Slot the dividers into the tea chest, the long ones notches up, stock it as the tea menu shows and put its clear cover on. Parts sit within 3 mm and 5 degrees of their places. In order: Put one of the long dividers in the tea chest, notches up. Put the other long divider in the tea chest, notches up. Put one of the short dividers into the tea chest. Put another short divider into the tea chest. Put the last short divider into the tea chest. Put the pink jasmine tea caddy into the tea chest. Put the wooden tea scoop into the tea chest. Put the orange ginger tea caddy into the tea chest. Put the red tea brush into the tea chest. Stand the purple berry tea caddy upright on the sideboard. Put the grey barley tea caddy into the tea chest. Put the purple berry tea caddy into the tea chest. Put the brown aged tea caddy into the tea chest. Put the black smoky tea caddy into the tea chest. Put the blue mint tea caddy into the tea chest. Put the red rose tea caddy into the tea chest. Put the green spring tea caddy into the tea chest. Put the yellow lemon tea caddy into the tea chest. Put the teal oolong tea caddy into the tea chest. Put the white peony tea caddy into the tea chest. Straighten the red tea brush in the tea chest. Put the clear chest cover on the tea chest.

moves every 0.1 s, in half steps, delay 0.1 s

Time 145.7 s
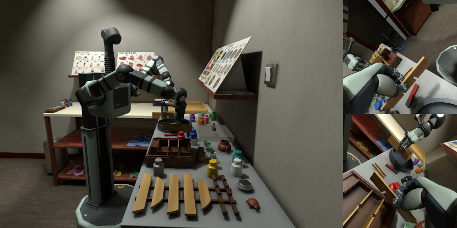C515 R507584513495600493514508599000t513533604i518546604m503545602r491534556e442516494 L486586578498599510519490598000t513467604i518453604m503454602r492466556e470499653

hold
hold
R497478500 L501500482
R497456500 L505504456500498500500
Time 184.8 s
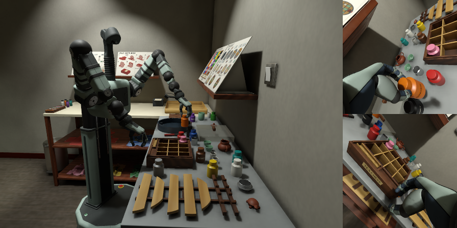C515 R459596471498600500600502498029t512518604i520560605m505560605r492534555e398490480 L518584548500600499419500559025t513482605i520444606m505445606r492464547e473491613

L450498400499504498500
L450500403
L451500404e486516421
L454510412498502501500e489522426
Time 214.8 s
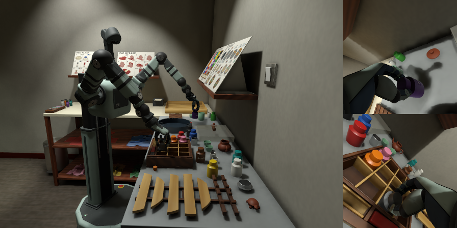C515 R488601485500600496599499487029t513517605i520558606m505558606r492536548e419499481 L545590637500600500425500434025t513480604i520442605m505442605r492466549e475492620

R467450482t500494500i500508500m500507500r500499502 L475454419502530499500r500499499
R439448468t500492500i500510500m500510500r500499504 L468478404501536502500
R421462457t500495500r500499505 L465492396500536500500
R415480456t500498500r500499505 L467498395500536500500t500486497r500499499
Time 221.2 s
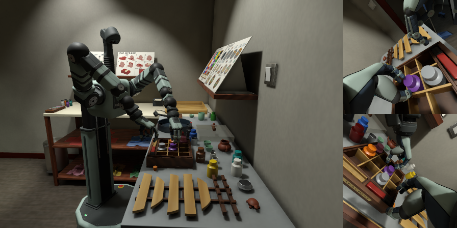C515 R476591475500600497599499484047t513509605i520570606m505569606r492534555e404494477 L504598494500600495461505592034t513485605i521438606m505439605r492464547e476509578

R600506513502506499500 L536494608492496496500r500501505
R597506510502508499500 L534498609492496496500r500501504
R596506508502508499500 L532498606494496495500t500501500r500501504
R596504508502506499500 L533498605495498496500m501500500
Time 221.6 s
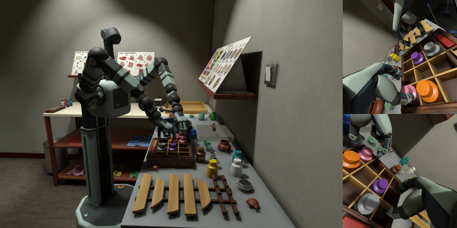C515 R498593477499600498598501479047t513509605i520570606m505569606r492534555e422500483 L512597517503599489458512590048t513491605i520430606m505431605r492466553e481503595

R597504510500506497500 L535498606492498496500
R597506510499506498500 L536500608492496496500e523504595
R594508509500506500500 L536500608494496495500
R590508507502506499500 L535500606494496495500
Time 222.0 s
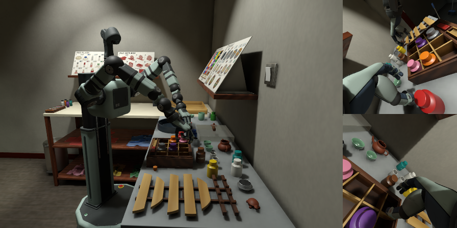C515 R519594478499600499597501475047t513509605i520570606m505569606r492534555e437511490 L520597540507598483456518588048t513491605i520430605m506431605r492466555e485502616

R581508505502506499500 L532500603494496495500
R558512504499506498500 L531502599494496495500
R534514502499504498500 L528504591495498496500
R516508501 L520510570496498498500
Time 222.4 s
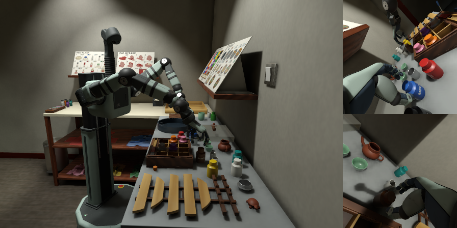C515 R535597480499600500596501471047t513509605i520570606m505569606r492534555e446523496 L528598561511597479455524586048t513491605i520430605m506431605r492466555e485505634

L513514545498498497500
L506508521
L499502506500500500500
R496498498
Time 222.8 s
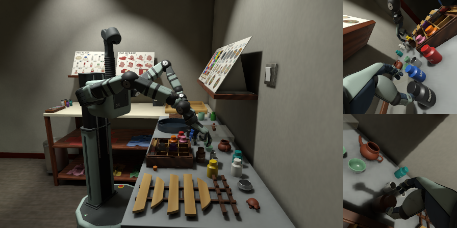C515 R536597480499600500596501470047t513509605i520570606m505569606r492534555e446524496 L530600570513596477455526585048t513491605i520430605m506431605r492466555e485508639

hold
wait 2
R496498498 L496498495
R495498496
hold
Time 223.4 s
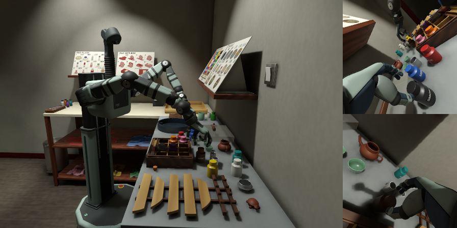C515 R536597480499600500596501470047t513509605i520570606m505569606r492534555e446524496 L530600570512597477454526585048t513491605i520430605m506431605r492466555e486508639

L496496498
hold
hold
R496512498t500504500i500497500m500496500
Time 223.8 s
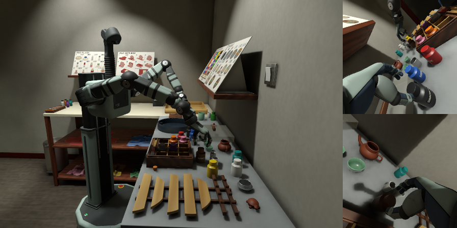C515 R536597479499600500596501470047t513509605i520570606m505569606r492534555e446524496 L530600569512597477454526585048t513491605i520430605m506431605r492466555e485507639

R495526496502500499500t500505500i500496500m500495500
R495532496t500505500i500496500m500494500
R495530496t500504500i500494500m500494500
R496518498t500504500i500494500m500494500
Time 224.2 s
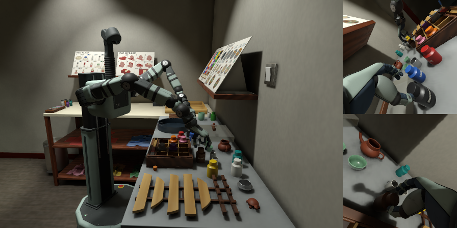C515 R536603479500600500596500471038t513514605i520566606m505563606r492534555e447527495 L530600569512597477454526585048t513491605i520430605m506431605r492466555e485507639

Rt500504500i500493500m500494500
Rt500504500i500493500m500494500
Rt500504500i500493500m500494500
Rt500501499i500498499m500498499
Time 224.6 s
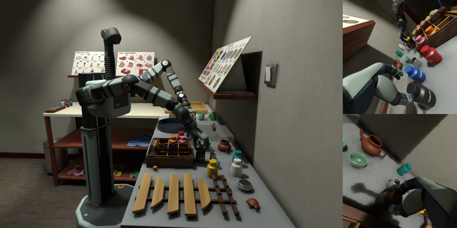C515 R536604479500600500596500471028t513517605i520558606m505557606r492534555e447528495 L530600569512597477454526585048t513491605i520430605m506431605r492466555e485507639

Rt500507498i499497498m500497498r500500499
Rt501514497i499495498m500495497r500500497
R497494500t501517496i499493498m500494497
R497478500t501515497
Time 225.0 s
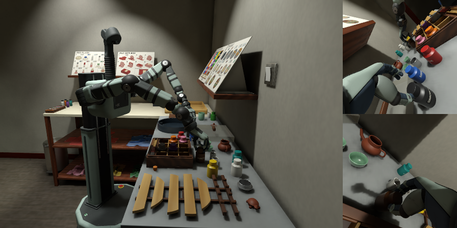C515 R536604479500600500596500471026t513518604i520557605m505556605r492534553e447528495 L530600569512597477454526585048t513491605i520430605m506431605r492466555e485507639

R496458498r500500498
R494438499m500493498r500500498
R489424498r500500498
R468422494
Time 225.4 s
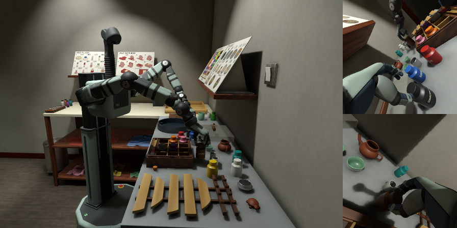C515 R536595479500600500596500471025t513518604i520557605m505556605r492534551e444520495 L530600569512597477454526585048t513491605i520430605m506431605r492466555e485507639

R444432489500502500500r500500498
R423452487500504500500
R408472487500506500500
R401488484500506500500r500501498
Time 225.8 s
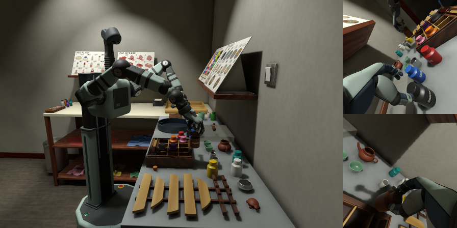C515 R523583477500600500595500468025t513518604i520557605m506556605r492534549e432505491 L530600569512597477454526585048t513491605i520430605m506431605r492466555e485507639

R397494482501506502500e430458463
R398498484501506502500
R402502486
R410512487500504500500r500501499
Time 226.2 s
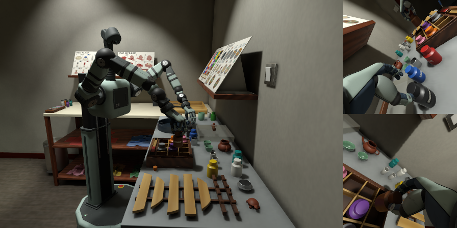C515 R501582473500600500593500464025t513518604i520557605m506556605r492535547e416496484 L530600569512597477454526585048t513491605i520430605m506431605r492466555e486507639

R422520489501504502500
R447530492501504502500
R472532496
R489522498
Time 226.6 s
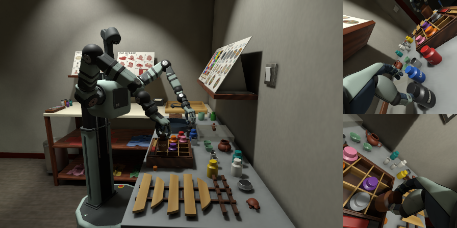C515 R488587471500600501592500462025t513518604i520557605m506556605r492536546e410495480 L530600569512597477454526585048t513491605i520430605m506431605r492466555e486508639

hold
hold
hold
R498498501
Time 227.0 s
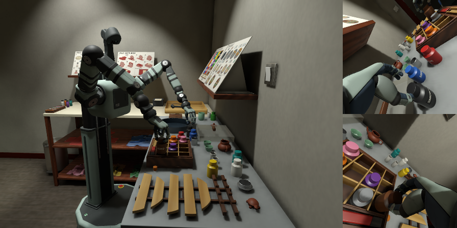C515 R487589471500600501592501462025t513518604i520557605m506556605r492536546e410496479 L530600569512597477454526585048t513491605i520430605m506431605r492466555e486507639

hold
R501500502
hold
hold
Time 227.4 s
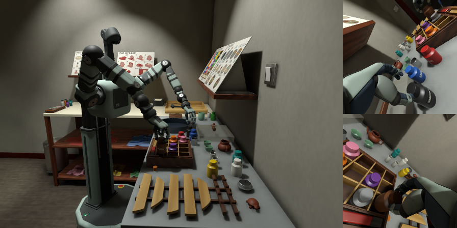C515 R487590471500600501592501462025t513518604i520557605m506556605r492536546e411496479 L530600569512597477454526585048t513491605i520430605m506431605r492466555e486507639

hold
R497502500497500500500 L497514502t500496500i500503500m500503500
R496508501496500501500 L497528502t500495500i500505500m500505500
R496514501 L497534502t500495500
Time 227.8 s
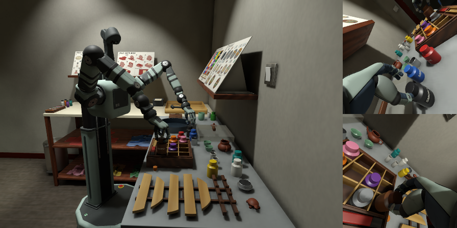C515 R487590471500600499592500462025t513518604i520557605m506556605r492536546e412496480 L530603569512597477455526585043t513489605i520433606m506433605r492466555e487509638

R498518501 L497532502t500496500i500505500m500505500
R497526500 L497518502t500496500i500505500m500505500
R497534500 Lt499496500i500505500m500504500
R496536501 L497500500t499496500i500506500m500504500
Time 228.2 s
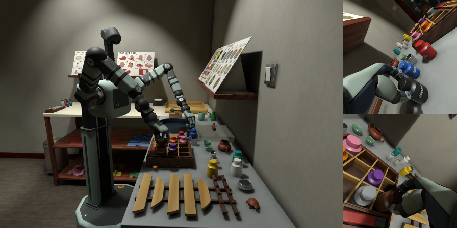C515 R487596471499600499592500462025t513518604i520557605m506556605r492536546e415499479 L530607570512597477454526585032t513484605i520439606m506439605r492466555e489512638

R496536501 Lt500496500i500506500m500504500
R498528501 Lt500498500i500501500m500504500
R498516501 Lt501496499i500502499m500501500
Lt501490498i500505499m500502499r500500498
